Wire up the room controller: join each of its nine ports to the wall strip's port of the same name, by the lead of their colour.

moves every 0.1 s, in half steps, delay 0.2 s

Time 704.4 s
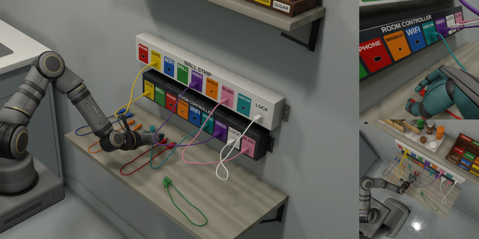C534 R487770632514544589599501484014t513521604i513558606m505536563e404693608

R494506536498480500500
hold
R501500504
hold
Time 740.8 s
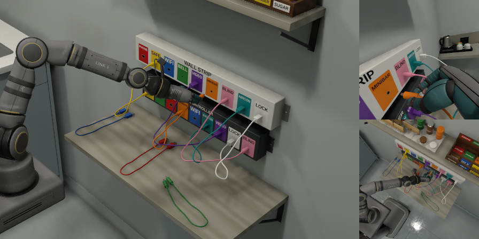C534 R522715605560553560570500429003t514529604i513551605m506538553e400669585

R502500502
R508500507498502500500
R513500513498502502500
R518500518497502503500
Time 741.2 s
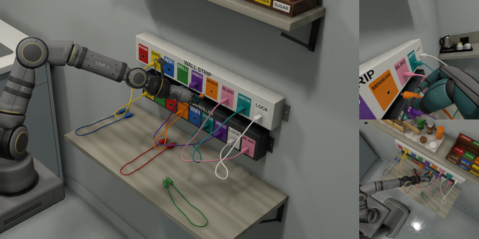C534 R522715605560553560570500429003t514529604i513551605m506537555e401669585

R518500518
R520500518497500503500
R518500516
R516500515498500502500
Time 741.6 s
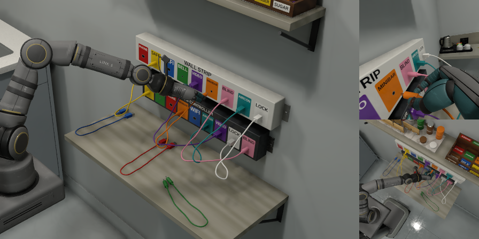C534 R525715608560555558570500428003t514529604i513551605m506537555e403671588

R513500511
R513498511
R512500510
hold
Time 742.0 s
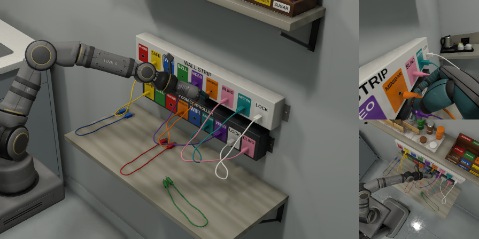C534 R528715611559556558570500428003t514529604i513551605m506537555e405673589

R505500505t501505499i501494499
Rt501506498i501493498
Rt502507498i501492497m500500499
Rt502508498i501491497m500500498
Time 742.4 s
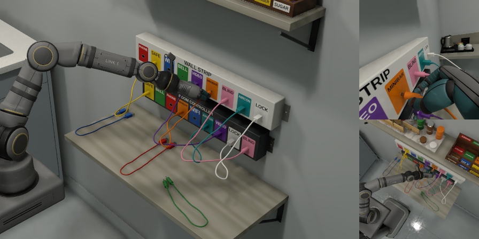C534 R529715612559556557569500428002t513529604i513551606m506537555e407674589

Rt502510497i501490497
R503498505502500502500t503516494i503484494
R506498509503500503500t503519492i503481492
R507498513505500505500
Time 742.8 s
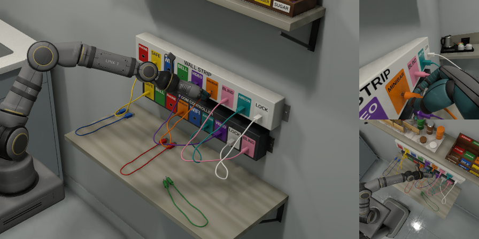C534 R529715612559556557569500428002t513529604i513550605m506537554e407674589

R507500515508498507500i500480491m500500499e515496484
R508502517t506516494i494482491e515496484
R508500508505500505500t502508497i496494497
Rt502488505i495511504m500500502
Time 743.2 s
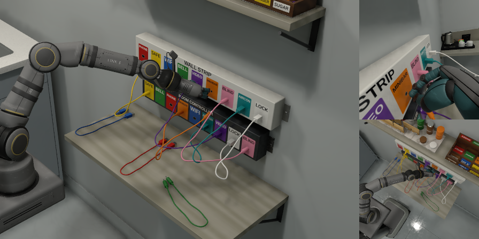C534 R530715614558556560570505428000t512541600i520538601m506537553e408674588

Rt503493505i497506504m499499510
Rt504495504
Rt504500502i499500501
Rt502502499i500497499
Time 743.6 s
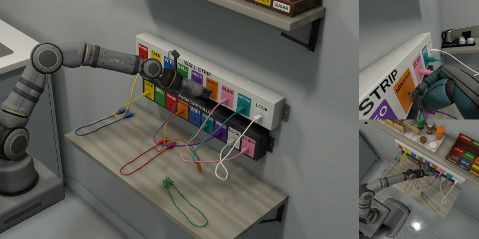C534 R531715615557556560569507428000t510535604i514545605m505536558e410673586

Rt502511496i502489496m500500498
Rt502510496i502490496
Rt502504499i501497499m500500497
Rt502503499i500497499m500500497
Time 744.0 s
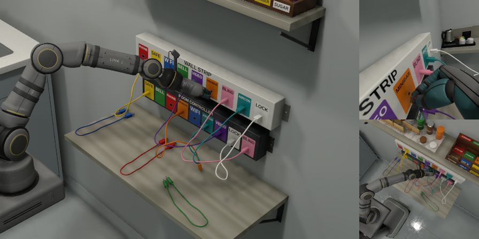C534 R531715615557556560569507428000t511536604i514543605m505536561e410673586

Rt502502499i500498499
R494496491496500501500m500500498
R485492481493498504500t501503499
R471484463484498510500
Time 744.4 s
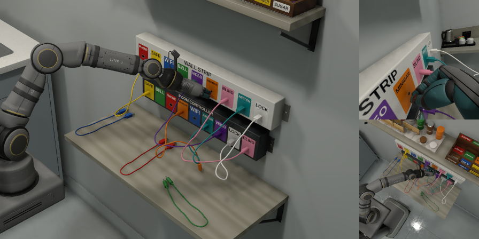C534 R531715615557556560569507428000t512535604i514544605m505536558e410673586

R460480449476498513500
R452476443471498519500t501503499
R452478443470498521500
R460480451476498520500
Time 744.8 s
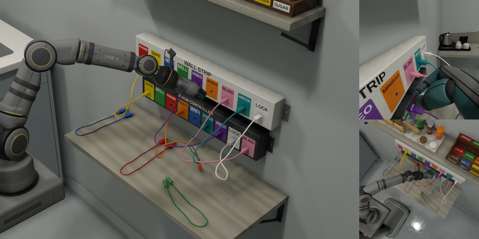C534 R525713608553565554570503429000t512535604i514544605m505536558e407670583

R471486463481500515500
R483492479488500509500
hold
hold
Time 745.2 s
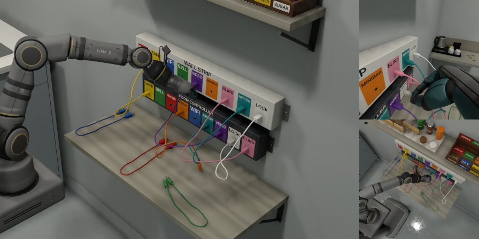C534 R518710599545578545570500429000t512535604i514544605m505536558e402665577

hold
hold
B494506500
B484517500
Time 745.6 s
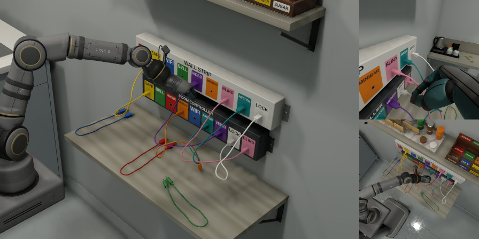C534 R517710599544579543570500429000t512535604i514544605m505536558e402665576

B474527500
Rt501502499 B469531500
Ri501498500 B471529500
B480520500
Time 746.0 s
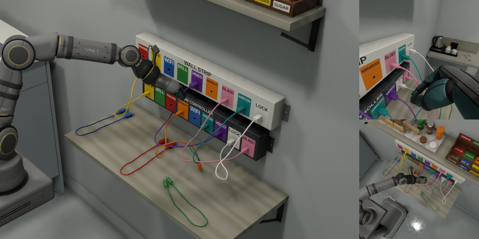C534 R506710599544579543570500429000t512535604i514544605m505536558e393665577

B492509500
R510504500
Rt501503499i500498499
hold
